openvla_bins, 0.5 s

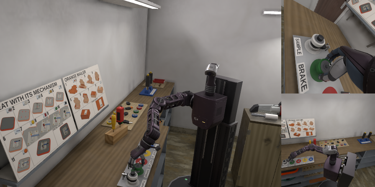R -21 402 1205, -4 95 31, -91 10 -41, 42, tips 13 6 105, 19 61 106, 5 61 105, -9 36 47, -18 35 43. Base. Camera 817, 4 -95 -32

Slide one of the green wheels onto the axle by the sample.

127 140 132 128 128 128 90 127 110 131 128 137 130 128 136 131 128 128 128 128 128 128 128 128 128
